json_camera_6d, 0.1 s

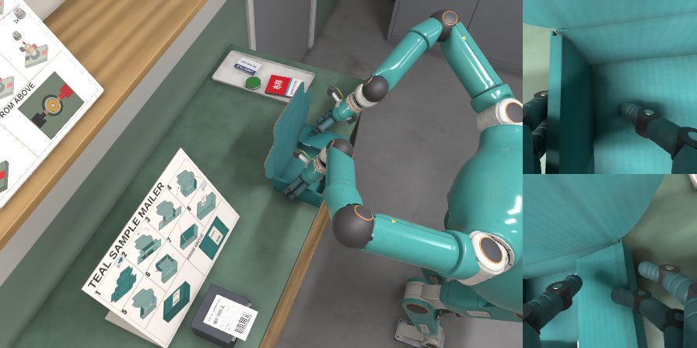R 181 -147 1451, -60 39 70, 50 -50 71, 41, tips 0 -36 146, 12 36 147, -12 8 138. L 102 34 1405, -46 40 79, 52 -60 61, 42, tips 0 20 142, 12 -41 147, -12 -37 147. Base. Camera 1199, -4 -57 -82
{"right": {"position": [0.181, -0.147, 1.451], "rotation": [-0.626, -0.772, -0.106, 0.496, -0.500, 0.710], "gripper": 0.041, "thumb": [0.000, -0.036, 0.146], "index": [0.012, 0.036, 0.147], "middle": [-0.012, 0.008, 0.138]}, "left": {"position": [0.102, 0.034, 1.405], "rotation": [-0.718, -0.693, -0.062, 0.523, -0.597, 0.608], "gripper": 0.042, "thumb": [0.000, 0.020, 0.142], "index": [0.012, -0.041, 0.147], "middle": [-0.012, -0.037, 0.147]}, "base": [0.000, 0.000, 0.000]}

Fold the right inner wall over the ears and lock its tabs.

{"right": {"position": [0.182, -0.145, 1.467], "rotation": [-0.633, -0.767, -0.104, 0.501, -0.509, 0.700], "gripper": 0.069, "thumb": [0.000, -0.036, 0.146], "index": [0.012, 0.035, 0.146], "middle": [-0.012, 0.066, 0.145]}, "left": {"position": [0.102, 0.037, 1.412], "rotation": [-0.719, -0.693, -0.052, 0.527, -0.591, 0.611], "gripper": 0.049, "thumb": [0.000, 0.030, 0.146], "index": [0.012, -0.037, 0.147], "middle": [-0.012, -0.034, 0.147]}, "base": [0.000, 0.000, 0.000]}
